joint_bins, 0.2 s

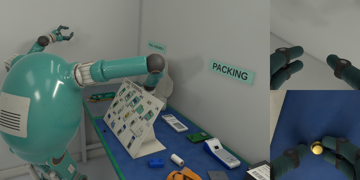R joints 102 106 -120 118 86 -49 45, 347 -464 18, 6 -2 -100, 97 -24 7, 20, tips 0 -19 145, 12 18 147, -12 18 147. L joints 48 54 9 129 -154 54 72, 567 279 491, 95 -19 23, -7 61 79, 33, tips 0 26 146, 12 -24 147, -12 -25 147. Torso joints 449. Base. Camera -792 -803 659, 87 34 -35, 37 -93 4

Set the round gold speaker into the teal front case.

128 129 129 128 130 126 126 23 128 128 128 128 128 128 128 128 128 128 128 128 128 128 128 128 67 128 128 128 128 128 128 128 128 128 128 128 128 128
